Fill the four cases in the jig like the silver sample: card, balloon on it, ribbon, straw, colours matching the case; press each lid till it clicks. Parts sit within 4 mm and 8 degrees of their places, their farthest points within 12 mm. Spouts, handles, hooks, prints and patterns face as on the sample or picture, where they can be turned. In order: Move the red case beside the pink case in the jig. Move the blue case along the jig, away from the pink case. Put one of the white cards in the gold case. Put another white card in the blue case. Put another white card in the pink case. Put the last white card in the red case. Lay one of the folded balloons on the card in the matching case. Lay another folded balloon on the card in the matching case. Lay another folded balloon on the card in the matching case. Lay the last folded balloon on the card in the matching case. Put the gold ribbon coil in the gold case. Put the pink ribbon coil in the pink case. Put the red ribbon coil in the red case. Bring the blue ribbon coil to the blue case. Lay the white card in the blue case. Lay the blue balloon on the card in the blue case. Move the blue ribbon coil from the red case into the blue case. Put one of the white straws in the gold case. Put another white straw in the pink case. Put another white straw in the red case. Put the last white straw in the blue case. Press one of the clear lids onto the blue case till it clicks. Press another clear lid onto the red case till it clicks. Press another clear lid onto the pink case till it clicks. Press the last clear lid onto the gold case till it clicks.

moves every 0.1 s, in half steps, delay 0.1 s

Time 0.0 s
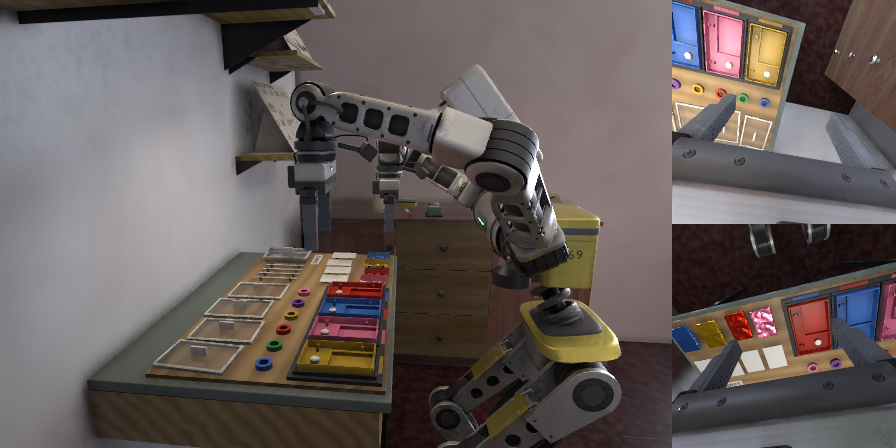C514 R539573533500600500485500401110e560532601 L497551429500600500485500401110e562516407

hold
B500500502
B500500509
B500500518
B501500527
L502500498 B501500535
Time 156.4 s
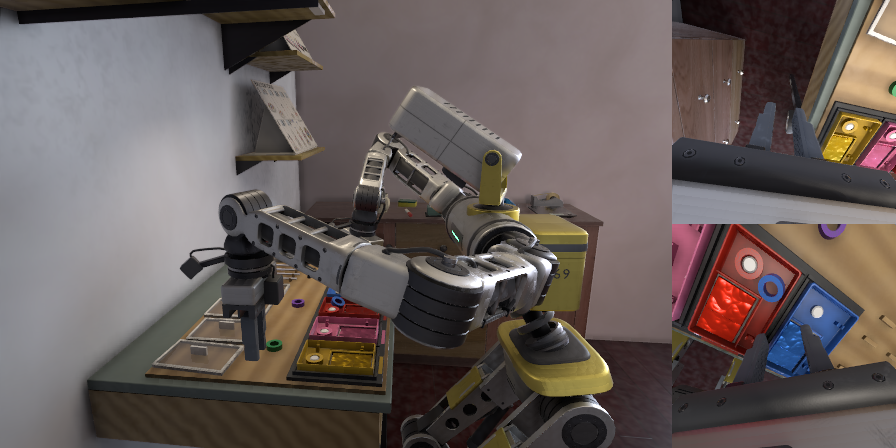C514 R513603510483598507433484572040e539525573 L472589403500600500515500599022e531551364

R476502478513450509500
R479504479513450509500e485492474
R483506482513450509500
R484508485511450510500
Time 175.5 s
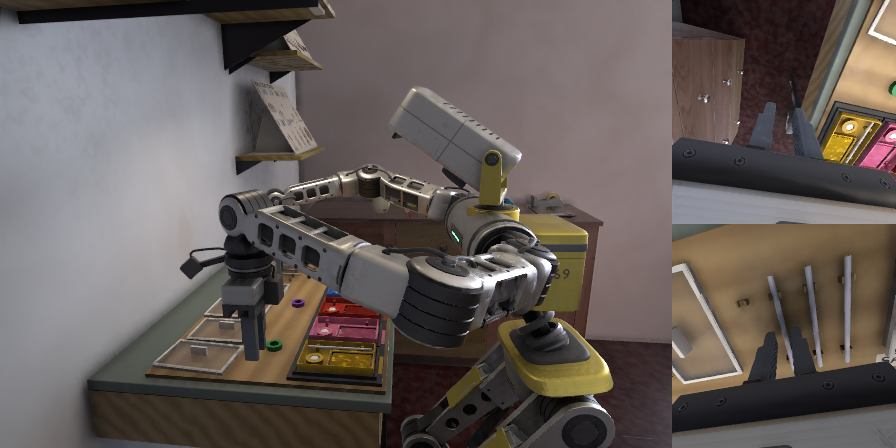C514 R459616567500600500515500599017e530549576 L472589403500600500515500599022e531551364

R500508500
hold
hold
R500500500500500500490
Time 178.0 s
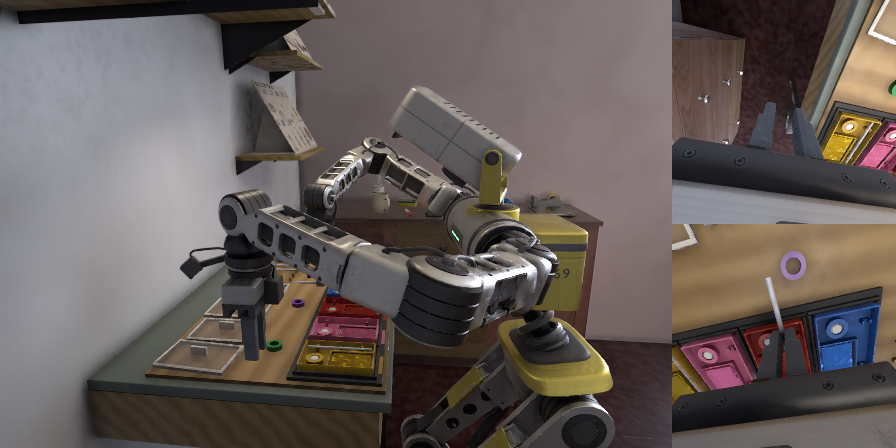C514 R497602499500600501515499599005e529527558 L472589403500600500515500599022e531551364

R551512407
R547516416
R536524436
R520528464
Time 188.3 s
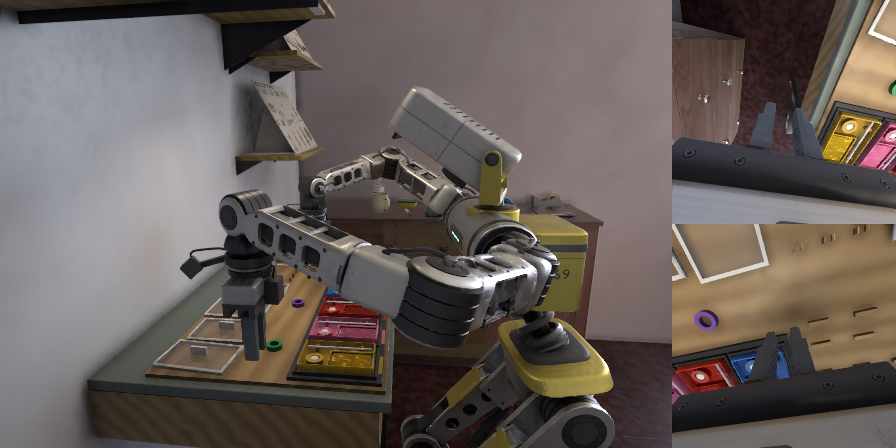C514 R485602549500600499516501599017e546537587 L472589403500600500515500599022e531551364

R442502596e491514500
R441504594
R439506595
R439508595
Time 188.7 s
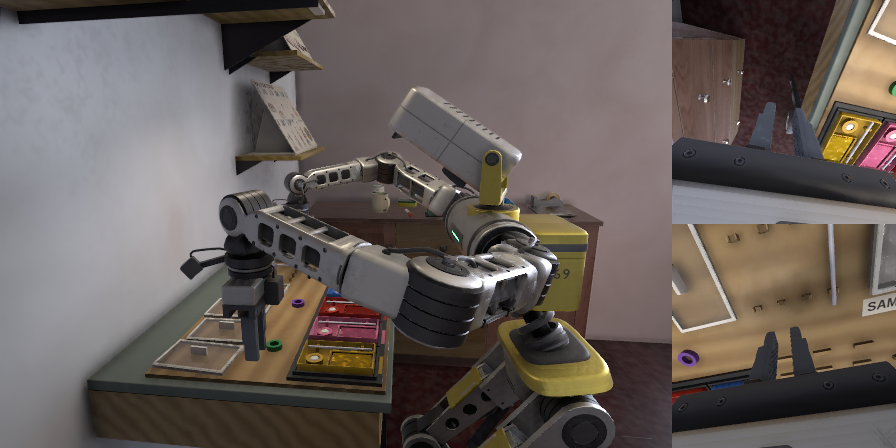C514 R473603570501600499516501599017e542541586 L473589403500600500515500599022e531551364

R444514588
R450518577
R466524549
R482528522
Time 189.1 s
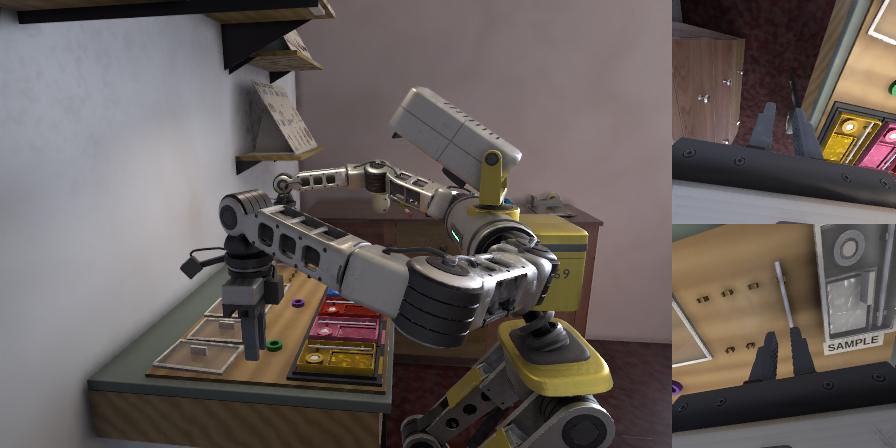C514 R463606586501600499516501599017e534547581 L472589403500600500515500599022e531551364

R494520505
hold
hold
hold
R499514498501498502500
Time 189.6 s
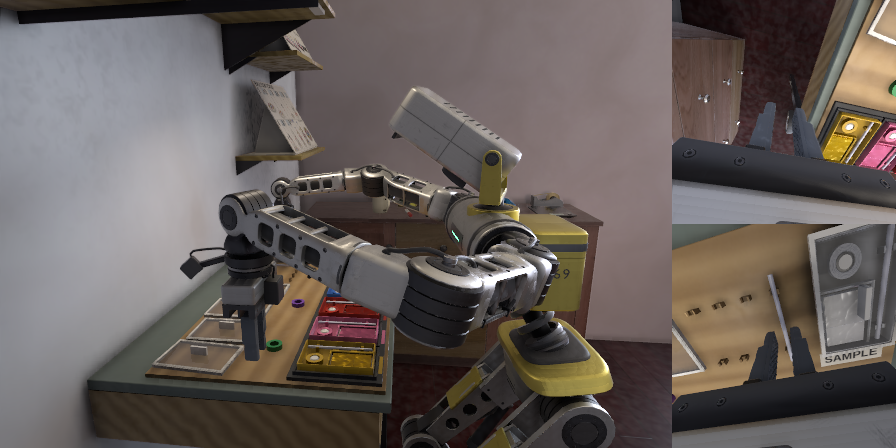C514 R462609587500600500516500599017e534548580 L472589403500600500515500599022e531551364

R496530497
R499538498
R499534498
R500526500
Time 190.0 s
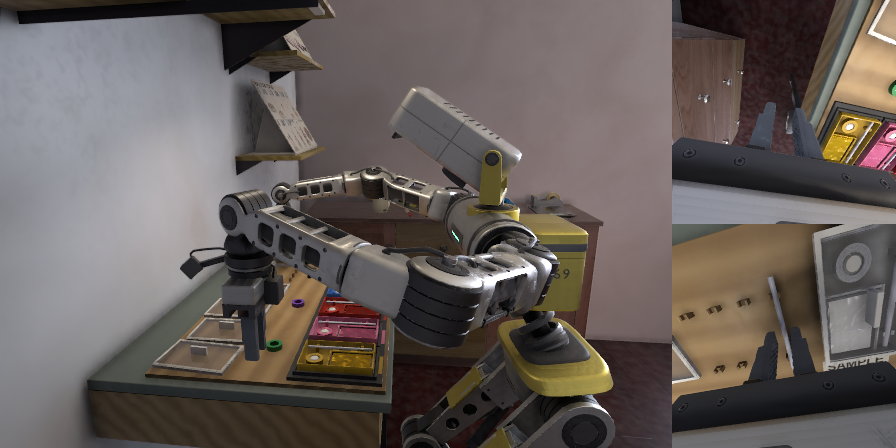C514 R462615586500600500515500599017e533551581 L472589403500600500515500599022e531551364

R500516500
R500508500
hold
hold
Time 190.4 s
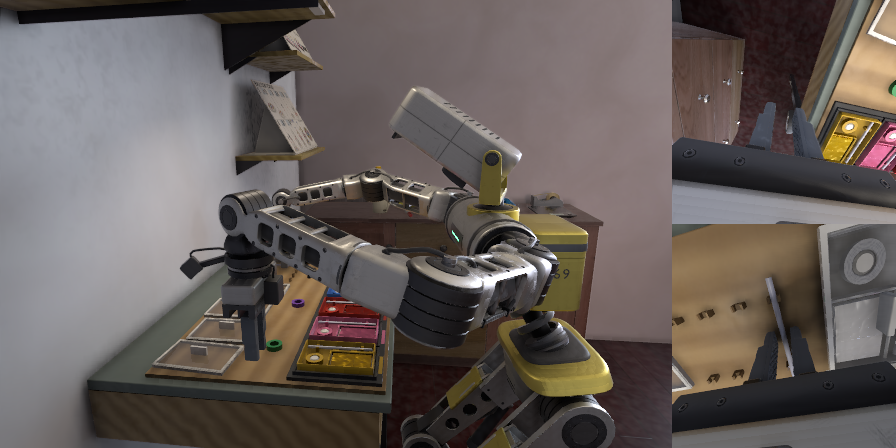C514 R462618586500600500515500599017e533552581 L472589403500600500515500599022e531551364

R500500500500500500490
hold
hold
hold
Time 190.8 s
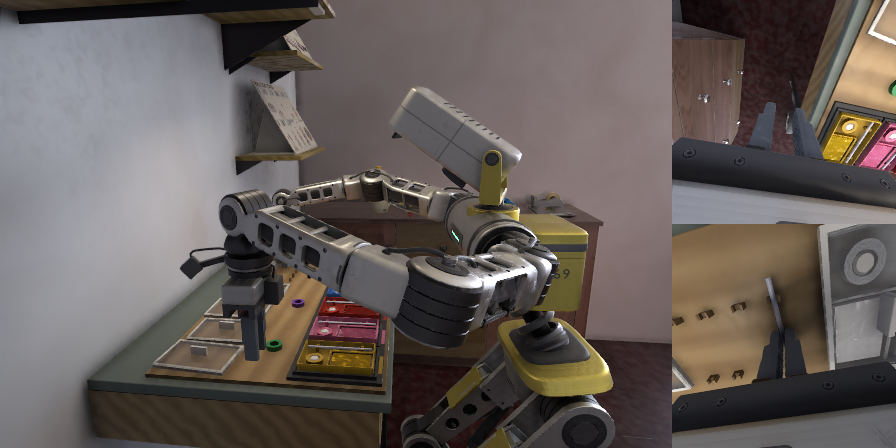C514 R462618586500600500515500599004e533552581 L472589403500600500515500599022e531551364

R500496500
R499480498
R504460494
R524446475
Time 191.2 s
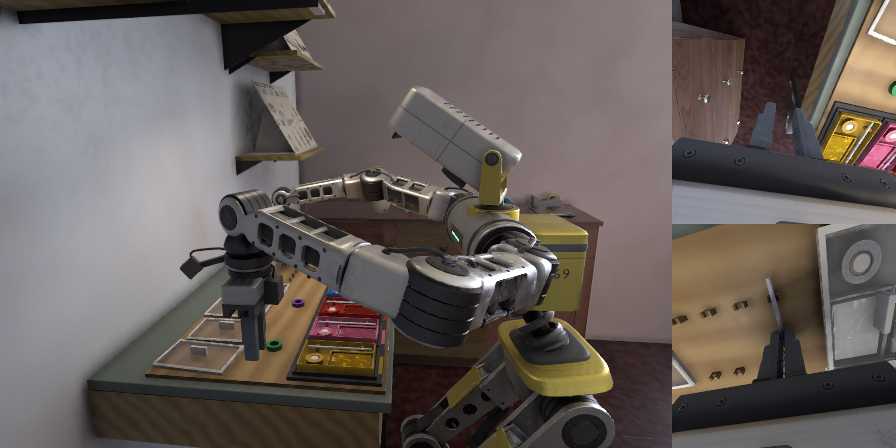C514 R462614586500600500515500599004e534550581 L472589403500600500515500599022e531551364

R547444454
R566454438
R574468427
R577478424
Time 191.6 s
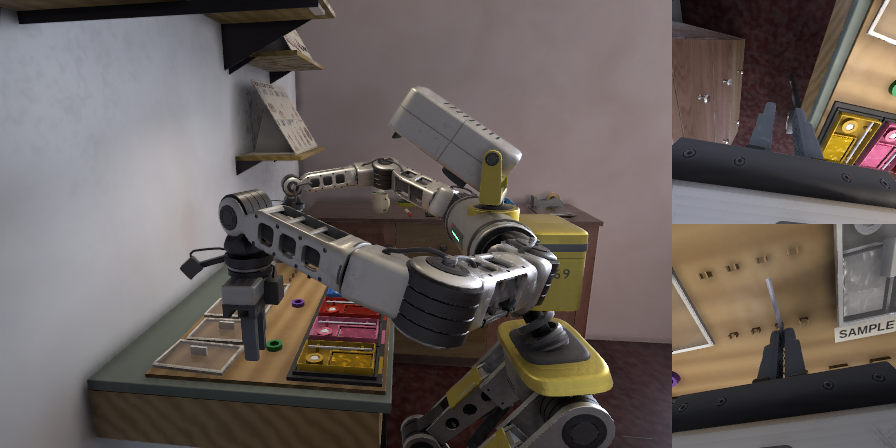C514 R474604574499600500515500599004e545543589 L472589403500600500515500599022e531551364

R579484423
R579490423
R580494420
R580498420
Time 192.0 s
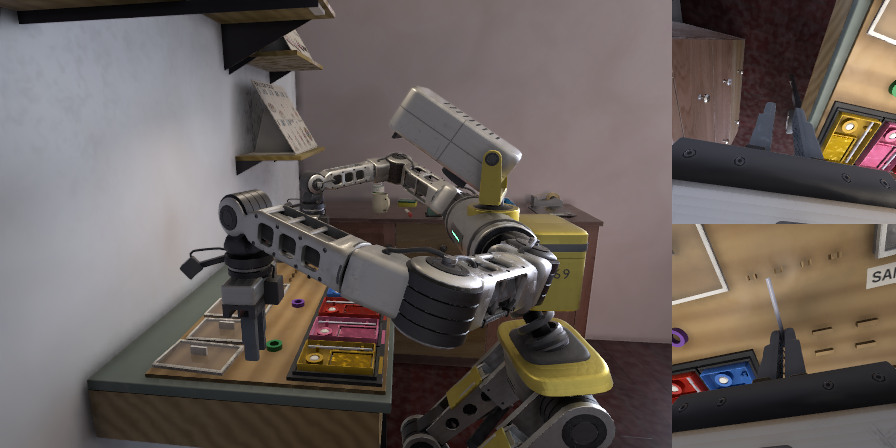C514 R491601557499600500515500599004e554541593 L472589403500600500515500599022e531551364

R578502421
R578506421
R578510421
R572516428
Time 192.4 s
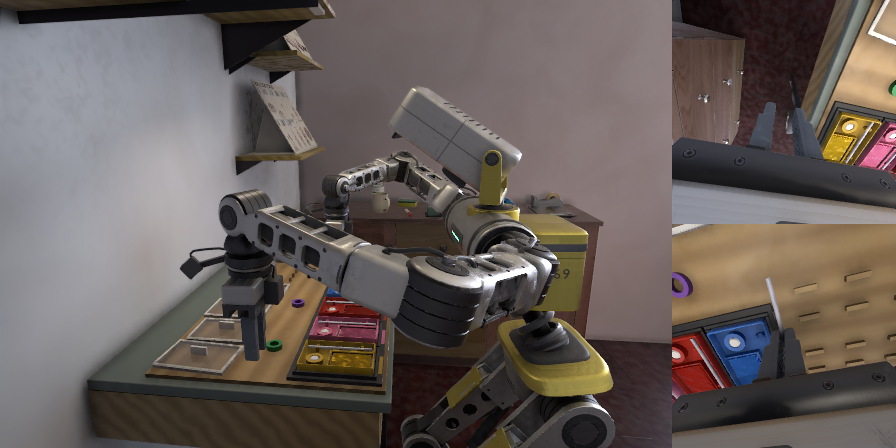C514 R507602541499600500515500599004e556540594 L472589403500600500515500599022e531551364

R561522438
R538528460
R518530483
R506520495
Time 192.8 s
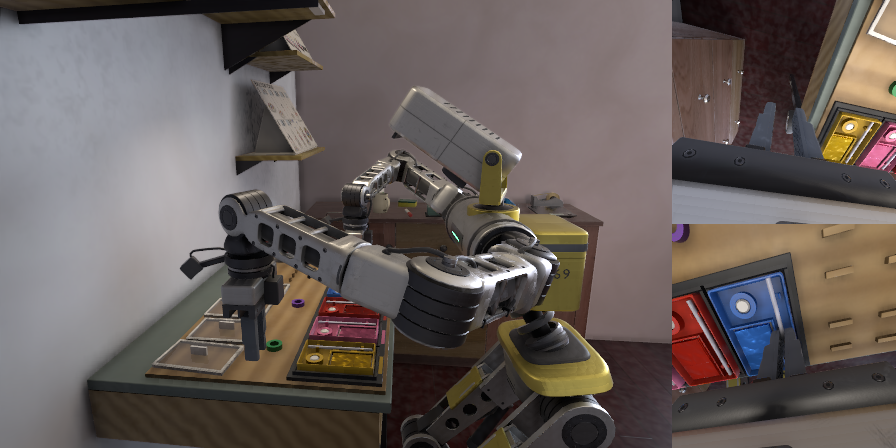C514 R516608532499600500515500599004e553540593 L472589403500600500515500599022e531551364

hold
hold
hold
R500508500
R502516499e496498497
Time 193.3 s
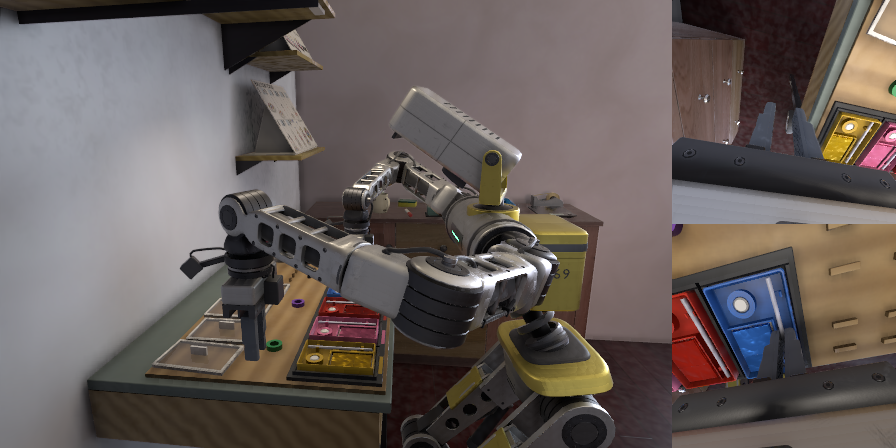C514 R517609531500600500515500599004e553540593 L472589403500600500515500599022e531551364

R502518499
R500512500502500499507
R500508500
hold
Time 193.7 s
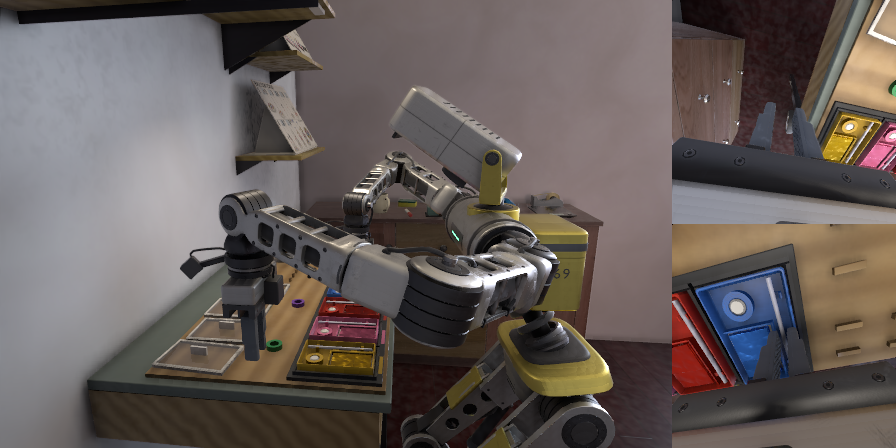C514 R517612531500600501515499599011e552540592 L472589403500600500515500599022e531551364

hold
R500496500
R498480501
R487464502
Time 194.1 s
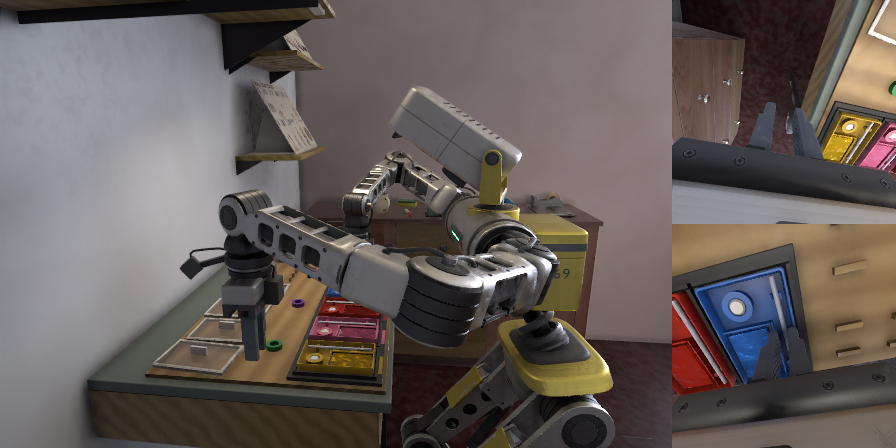C514 R517610531500600501515499599011e552540592 L472589403500600500515500599022e531551364

R455460503
R421466506500500500511
R400474508
R393482508e453490462
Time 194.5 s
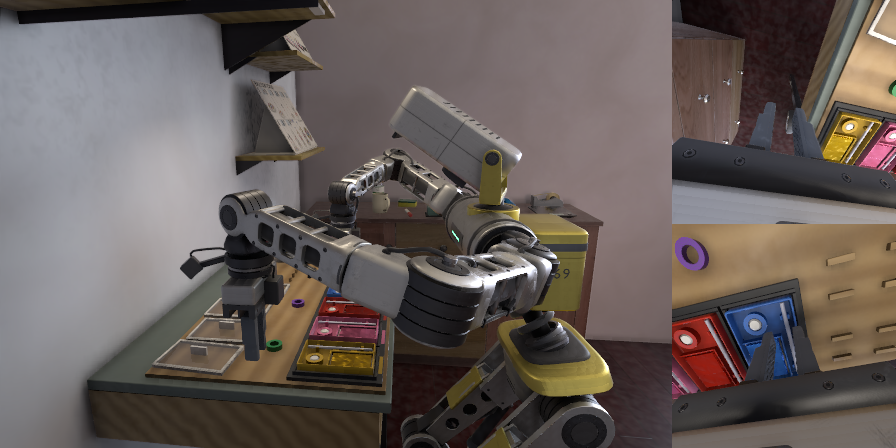C514 R502603533500600500515500599022e547537588 L472589403500600500515500599022e531551364

R392488509e451492457
R392492509
R391494507
R391496507
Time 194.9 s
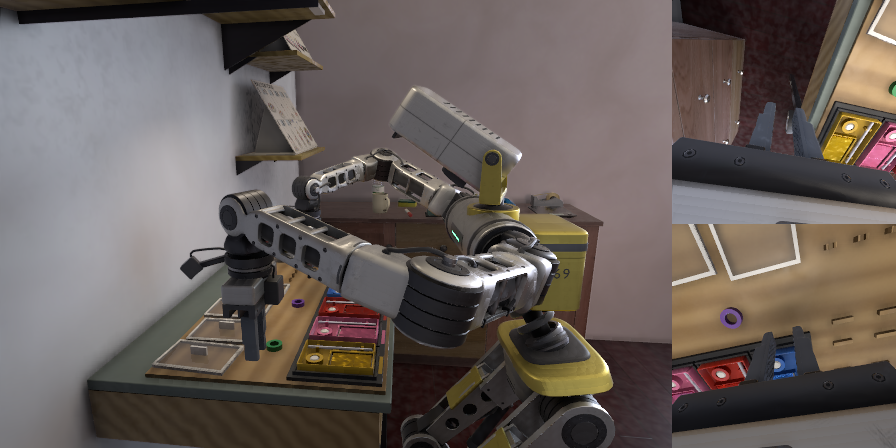C514 R479601534501600500515500599022e536537578 L472589403500600500515500599022e531551364

R392500509
R392506509
R398514509
R412520506
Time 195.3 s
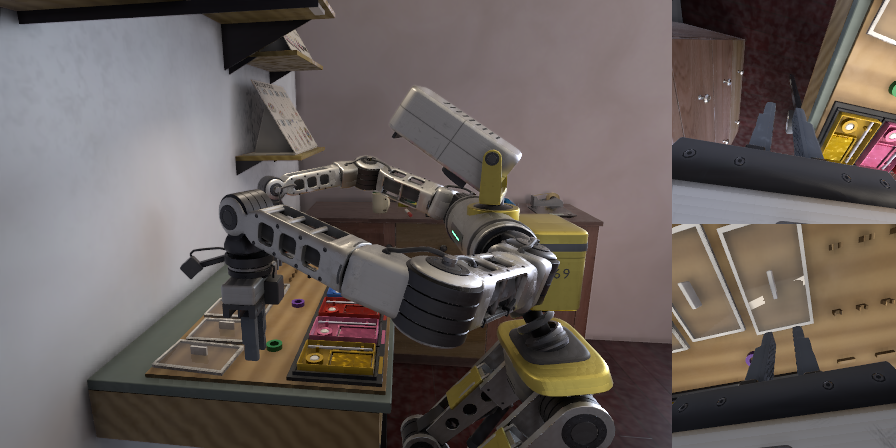C514 R457602536501600500515500599022e523543563 L472589403500600500515500599022e531551364

R444526504
R473528504
R490520502
hold
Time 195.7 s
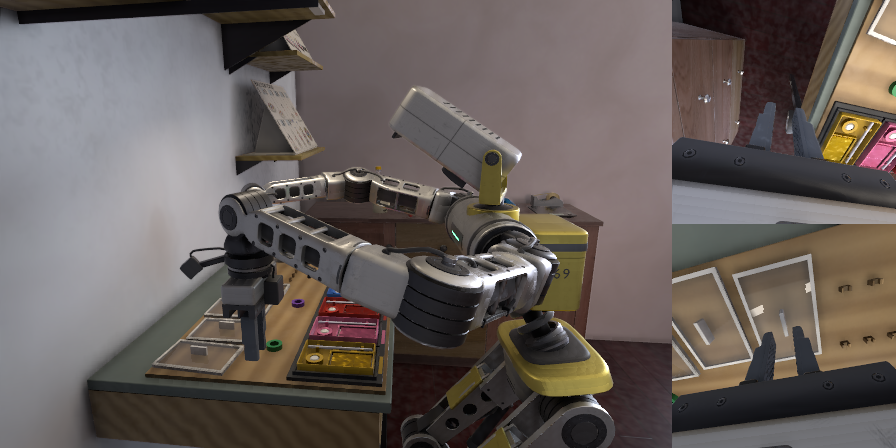C514 R449607537500600500515500599022e519549556 L472589403500600500515500599022e531551364

hold
hold
R501516502
R501532502498500501500
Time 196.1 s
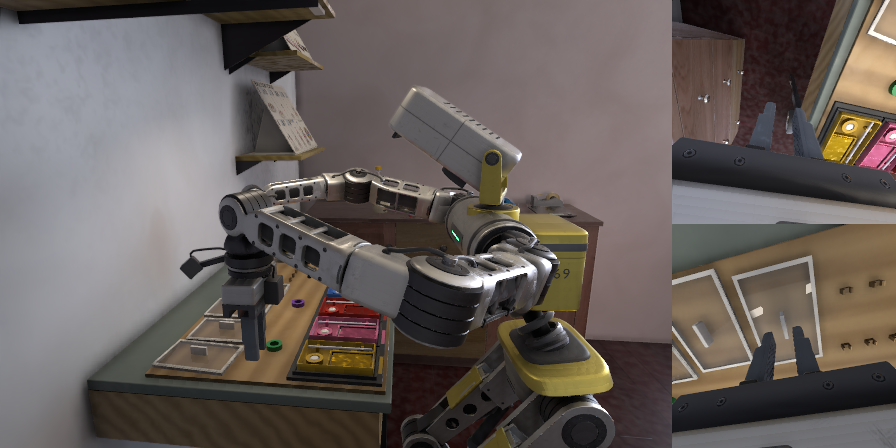C514 R449608537500600500515500599022e519549556 L473589403500600500515500599022e531551364

R501540502
R500538500
R501530497
R502520499
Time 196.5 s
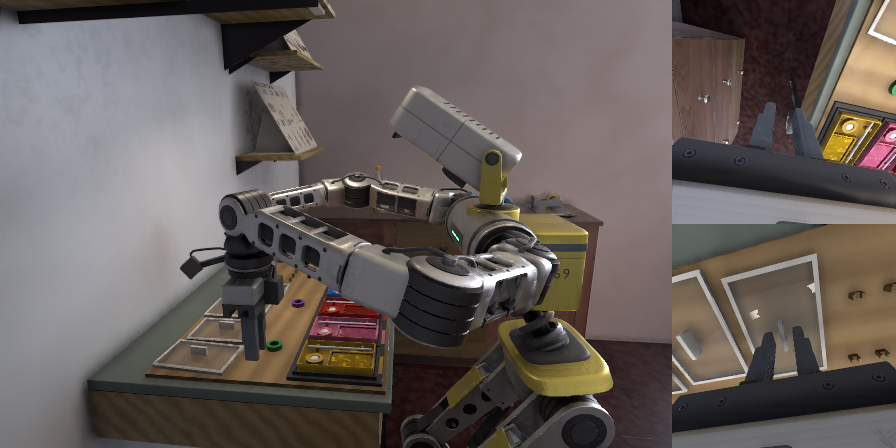C514 R449616537500600500515500599022e518552557 L472589403500600500515500599022e531551364

R500508500
hold
hold
R500500500500500500478
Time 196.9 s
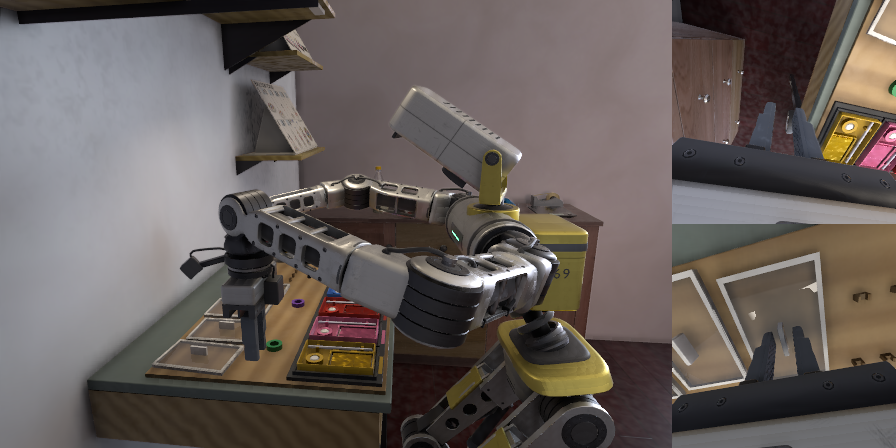C514 R449617537500600500515500599022e518553557 L472589403500600500515500599022e531551364

hold
hold
hold
R500496500
R502480499
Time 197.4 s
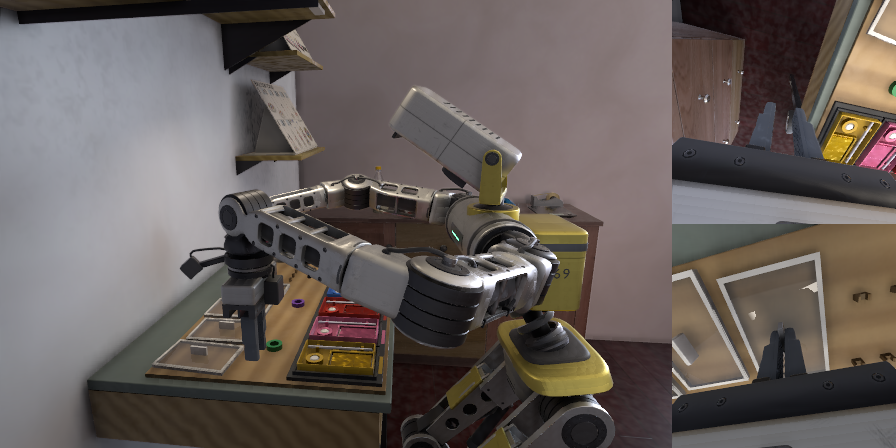C514 R449617537500600500515500599004e518553557 L472589403500600500515500599022e531551364

R510460498
R539446493e524452533
R569444487
R593454482
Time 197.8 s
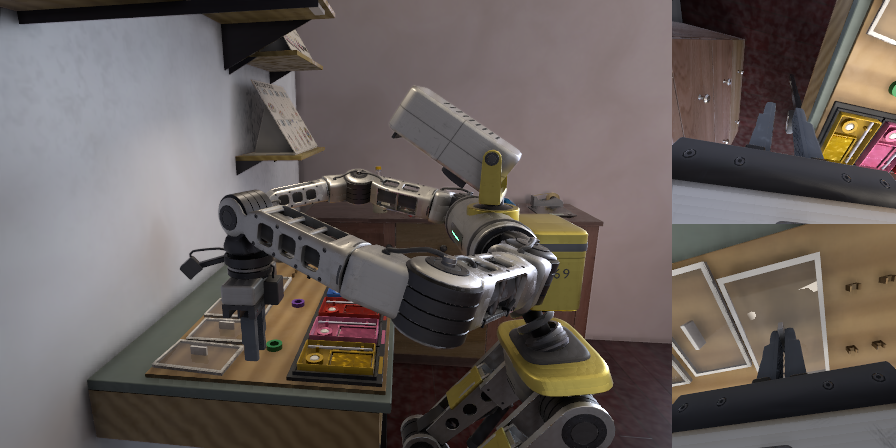C514 R455608536499600500515500599004e523544564 L472589403500600500515500599022e531551364

R603468480
R610480479
R611486478
R611494478
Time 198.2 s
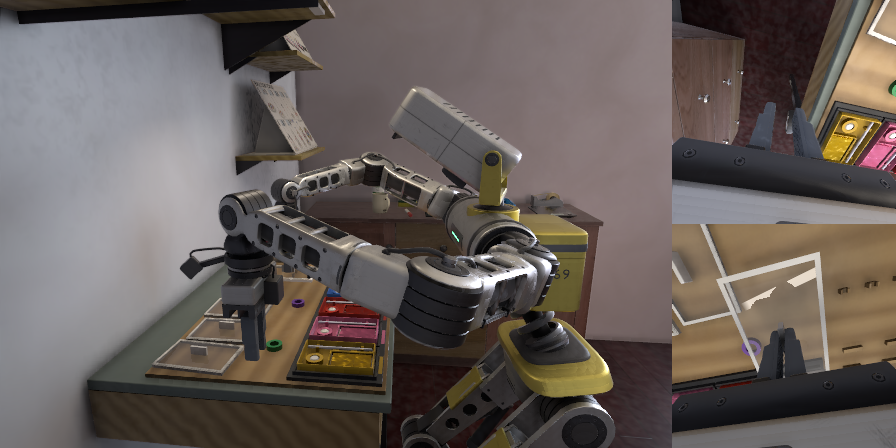C514 R476602531499600500515500599004e535537577 L472589403500600500515500599022e531551364

R611498478e547482538
R611504478
R609510477
R602518481
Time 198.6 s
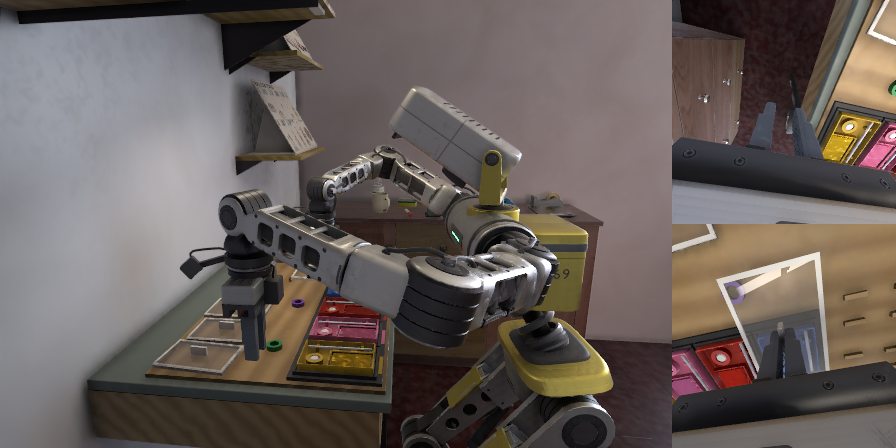C514 R500602527499600500515500599004e544535584 L473589403500600500515500599022e531551364

R589524482
R558530488
R526530494
R508520498
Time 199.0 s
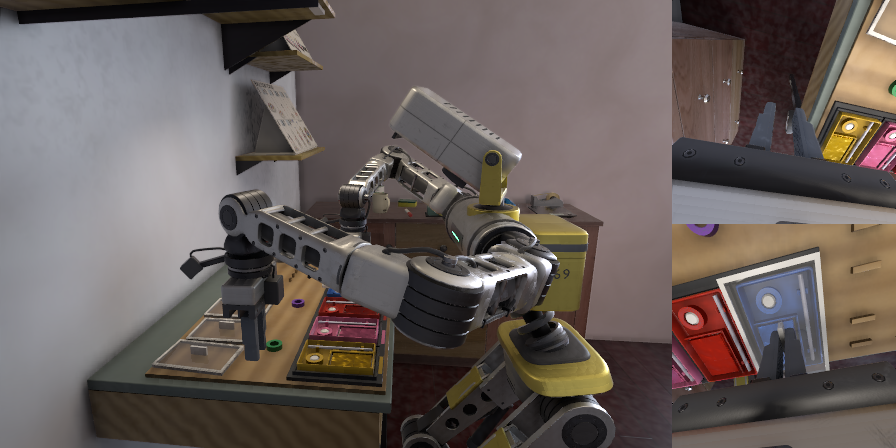C514 R515607524499600500515500599004e547536587 L473589403500600500515500599022e531551364

Re499496498
hold
hold
R498504501
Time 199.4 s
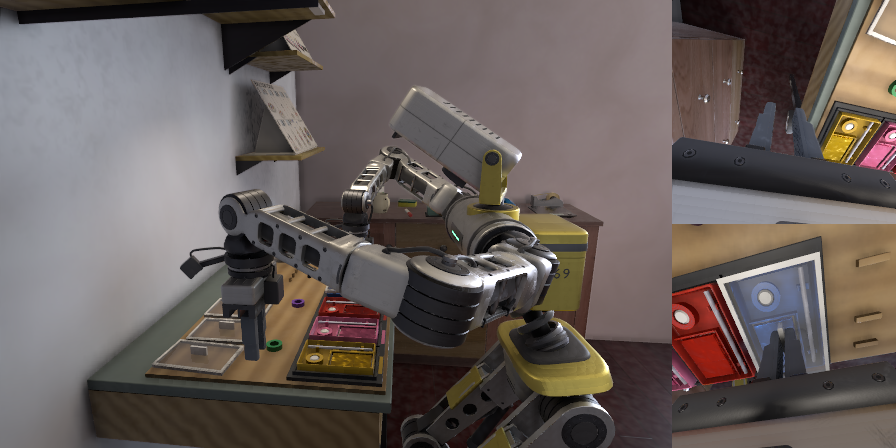C514 R516609524500600500515500599004e547536587 L472589403500600500515500599022e531551364

R498506501500502500500
R498510501
R500514500
R500520500
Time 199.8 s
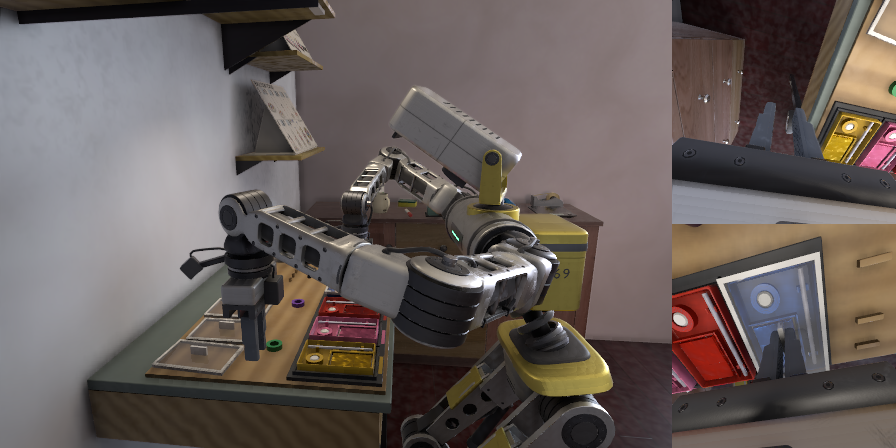C514 R516610524500600500516500599004e546537587 L472589403500600500515500599022e531551364

R500522500
R500520500
hold
hold
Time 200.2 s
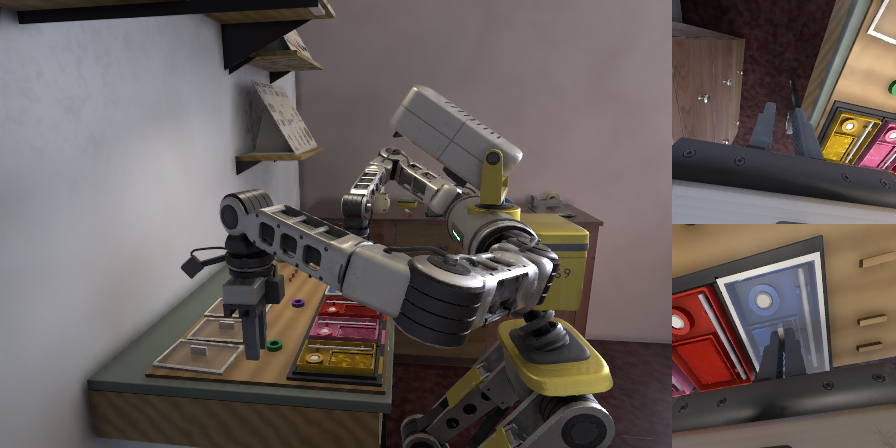C514 R516611524500600500516500599004e546537587 L473589403500600500515500599022e531551364

hold
R500510500
R500502500500500500518
hold
R500500500
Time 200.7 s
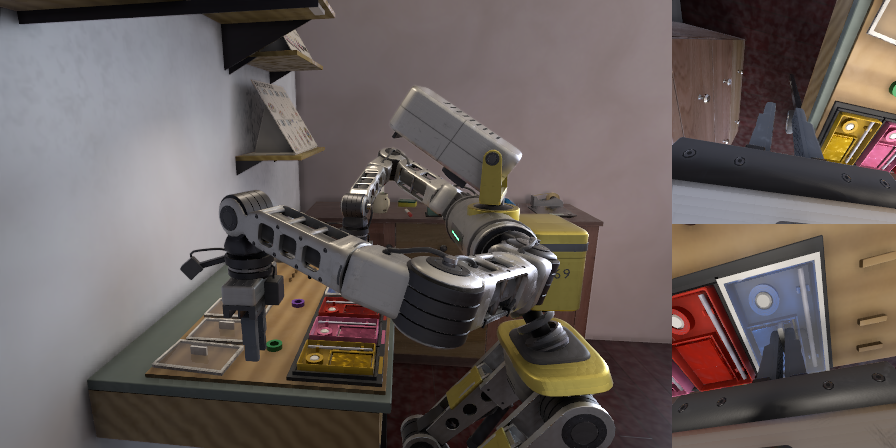C514 R516611524500600500516500599022e545537587 L472589403500600500515500599022e531551364

hold
R500494500
R500480500
R494464501
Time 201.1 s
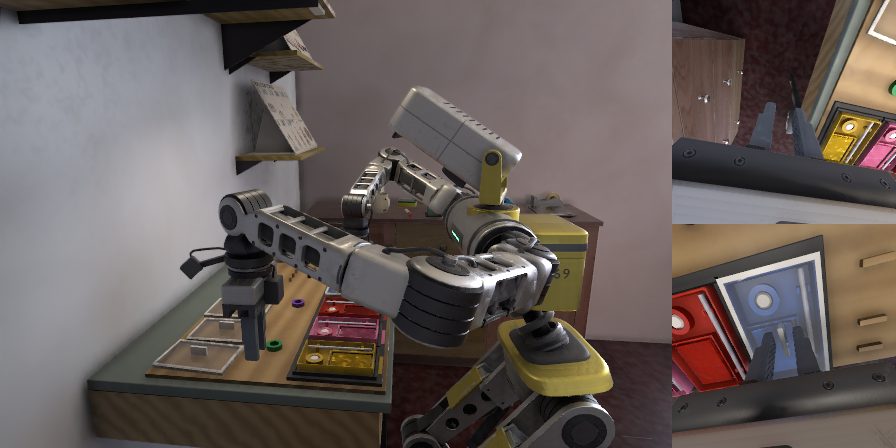C514 R516611524500600500516500599022e546537587 L472589403500600500515500599022e531551364

R466454494501500502500
R434456487502500504500
R411468480500500504500e463480455
R401480478501500506500
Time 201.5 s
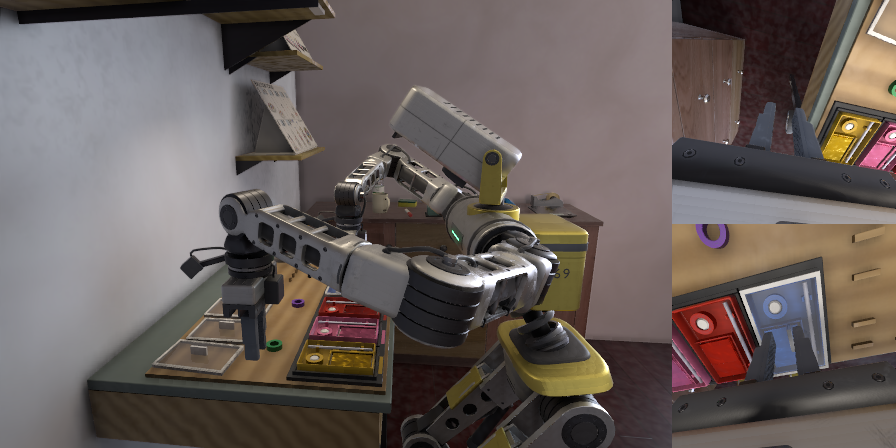C514 R506601522498600501516500599022e542533582 L472589403500600500515500599022e531551364

R396488476
R394492477501498506500
R394498477501498506500
R395500479501500506500
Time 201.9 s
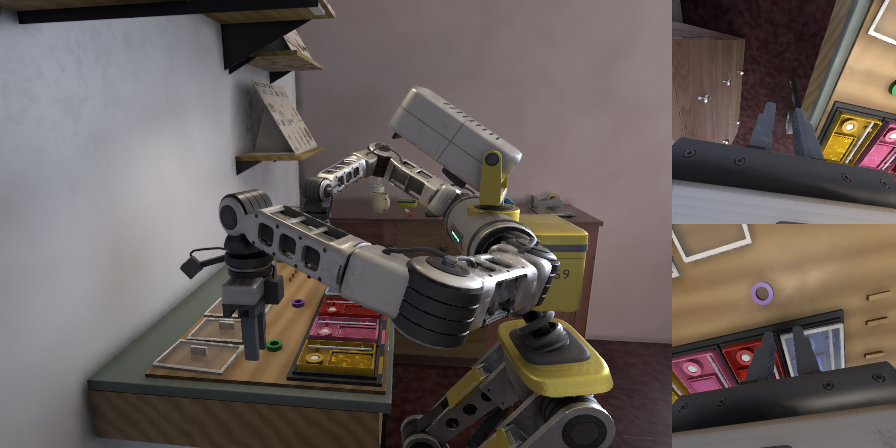C514 R484599517495600501515500599022e532533570 L472589403500600500515500599022e531551364

R395502479501500506500
R395504479502500508500
R394510477502500508500
R395514479501500506500
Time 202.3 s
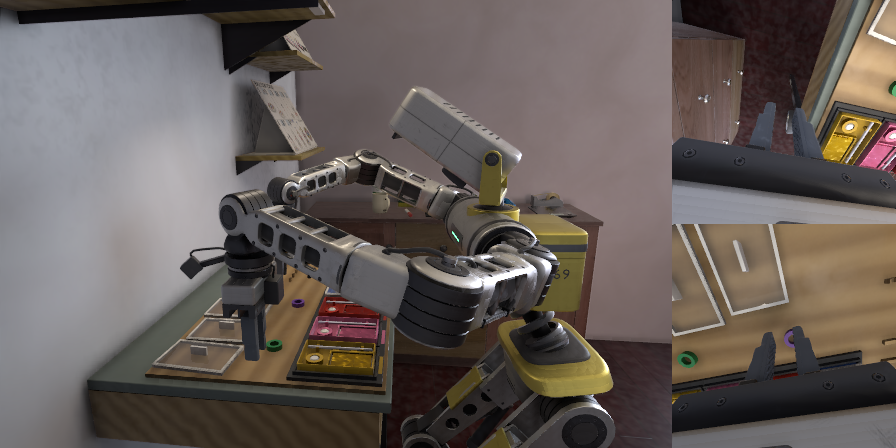C514 R462599513491600502515500599022e521539555 L472589403500600500515500599022e531551364

R403518482501500506500
R417524484501500506500
R447530490
R476530496
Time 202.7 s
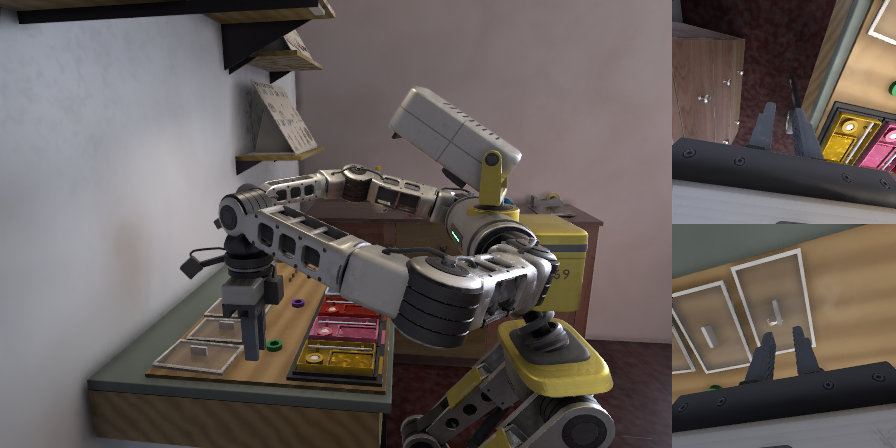C514 R444603509488599502515500599022e515548538 L472589403500600500515500599022e531551364

R491520500
hold
R500502500501500502500
hold
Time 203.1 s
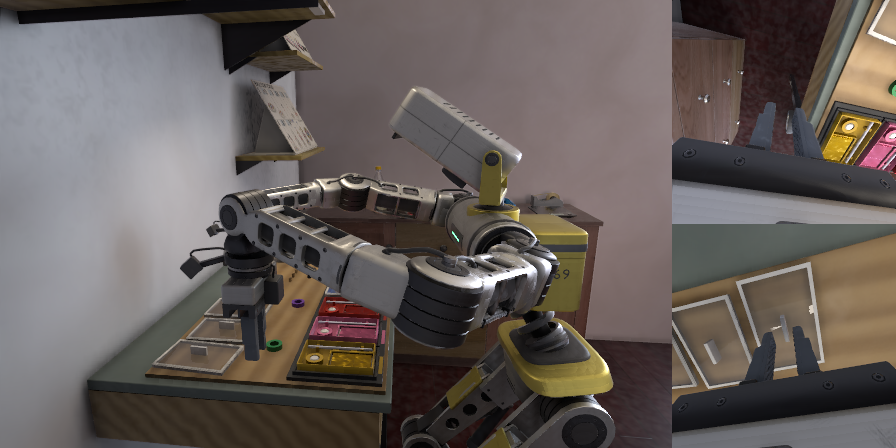C514 R442607508487599502515500599022e514550537 L472589403500600500515500599022e531551364

hold
R500516500
R501532502
R501540502
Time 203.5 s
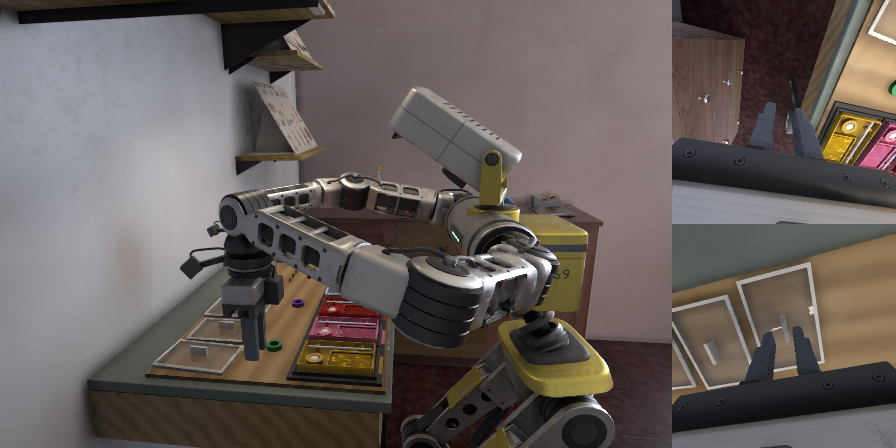C514 R442609508486599502515500599022e514551538 L473589403500600500515500599022e531551364

R500536500
R499528498498498501500
R500520500
R500508500500500500500
